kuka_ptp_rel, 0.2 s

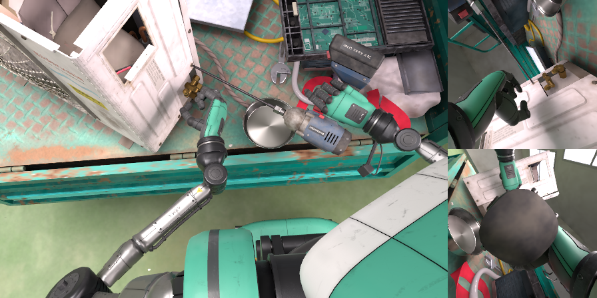R joints 13 47 -43 115 103 -1 -97, 468 -38 822, 72 35 -60, 14 78 61, 37, tips 16 8 126, 16 77 126, 6 43 77, -9 38 75, -21 36 73. L joints 0 57 -37 127 -51 -54 11, 478 265 858, 74 65 -14, -66 75 1, 10, tips 17 -29 106, 18 -65 107, 6 -43 74, -10 -40 66, -22 -39 60. Torso joints 236. Camera 112 175 1632, 29 3 -96, -7 -100 -5

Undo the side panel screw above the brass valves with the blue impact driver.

R: PTP_REL {A1 0.10, A2 0.04, A3 -0.10, A4 -0.03, A5 -1.00, A6 0.04, A7 1.07}
R: GRIP(6.6)
R: SET_thumb({thumb_x 1.1, thumb_y 5.1, thumb_z -0.9})
R: SET_index({index_x 1.2, index_y -5.1, index_z -1.0})
L: PTP_REL {A1 0.07, A2 0.02, A3 0.04, A4 -0.05, A5 0.09, A6 0.04, A7 -0.04}
